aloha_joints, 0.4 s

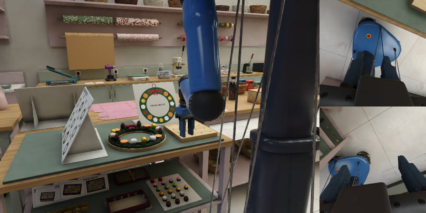R joints 23 29 84 0 -113 -23, 554 -415 211, 0 0 -100, 0 -100 0, 94. L joints -2 -33 133 0 -100 31, 232 210 115, 0 0 -100, 48 -87 0, 36. Torso joints 831. Base. Camera -683 404 466, 97 -8 -24, -9 -100 -1
[-0.039, -0.581, 2.321, 0.001, -1.738, 0.545, 0.39, 0.397, 0.503, 1.466, 0.000, -1.969, -0.397, 1.00, 0.831, 0.000, 0.000, 0.000]

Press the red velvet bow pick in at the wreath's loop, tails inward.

done
